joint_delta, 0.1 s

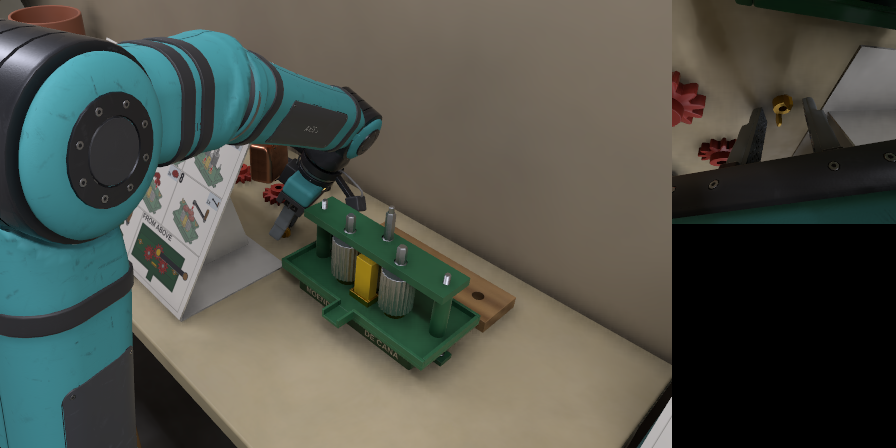R joints -29 4 112 27 71 -101, 523 368 20, -29 33 -90, -86 -50 9, 40. Base. Camera 88 -318 591, 51 64 -57, 80 -60 4

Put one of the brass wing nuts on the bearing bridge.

R501501500500501500460
